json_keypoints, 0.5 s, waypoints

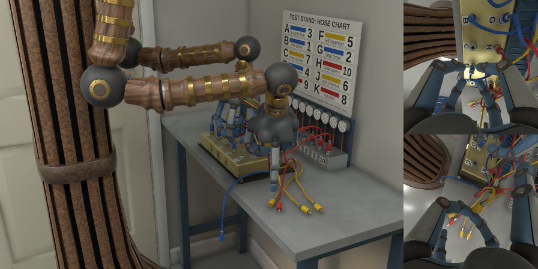R 392 -267 977, 18 42 -89, 92 -40 0, 0, tips 0 -8 162, 129 0 171, 0 9 162, -115 0 177. L 386 -63 957, -15 1 -99, 70 70 -11, 41, tips 0 31 178, 30 0 178, 0 -30 178, -29 0 178. Camera -202 -1204 1485, 35 86 -38, 92 -39 -3
{"right": {"points": [370.2, -317.7, 1083.1, 382.6, -262.8, 976.7, 401.0, -270.7, 976.6], "thumb": [0.0, -8.4, 161.6], "index": [128.9, -0.1, 171.2], "middle": [0.1, 8.8, 161.8], "ring": [-115.4, -0.2, 176.9]}, "left": {"points": [404.6, -63.6, 1075.3, 407.6, -41.7, 953.5, 364.8, -84.4, 960.0], "thumb": [0.0, 30.9, 178.2], "index": [30.4, 0.2, 177.8], "middle": [-0.1, -29.5, 178.2], "ring": [-29.1, -0.2, 177.9]}}

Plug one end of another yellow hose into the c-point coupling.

{"right": {"points": [406.5, -303.1, 1113.6, 419.3, -219.4, 1028.0, 438.6, -224.8, 1028.0], "thumb": [0.0, 8.0, 146.4], "index": [129.6, -0.2, 170.3], "middle": [0.1, -16.7, 137.0], "ring": [-116.3, -0.2, 176.7]}, "left": {"points": [416.2, -56.4, 1143.1, 422.3, -39.2, 1019.2, 375.8, -92.1, 1030.1], "thumb": [0.0, 35.2, 178.8], "index": [35.3, 0.0, 179.3], "middle": [-0.1, -36.4, 178.2], "ring": [-35.3, -0.2, 178.7]}}
